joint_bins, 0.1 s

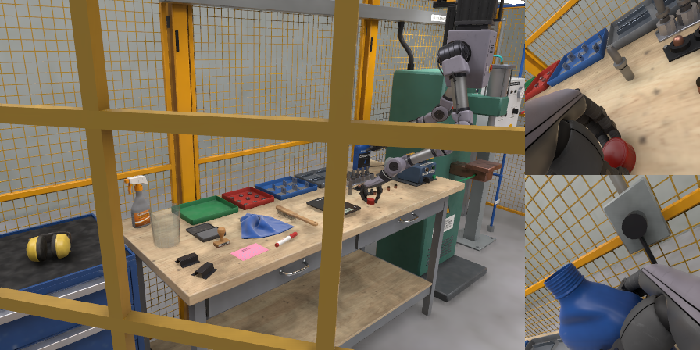R joints 13 11 55 104 -36 -28, 558 -189 132, 33 87 -36, 94 -35 0, 51, tips 15 13 124, 23 79 125, 5 79 125, -14 79 122, -35 78 109. L joints -23 11 82 5 -23 11, 297 365 20, 0 0 -100, -99 -12 0, 30, tips 14 -23 124, 22 -68 125, 5 -68 125, -12 -41 58, -27 -38 54. Torso joints 790. Base. Camera -307 2221 731, 54 -79 -30, -83 -56 1

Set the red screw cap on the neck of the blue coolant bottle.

129 127 127 127 126 128 96 128 128 128 128 128 128 128 128 128 128 128 128 128 128 128 128 128 130 128 126 128 42 128 128 128 128 128 128 128 128 128 128 128 128 128 128 128 128 128 128 128
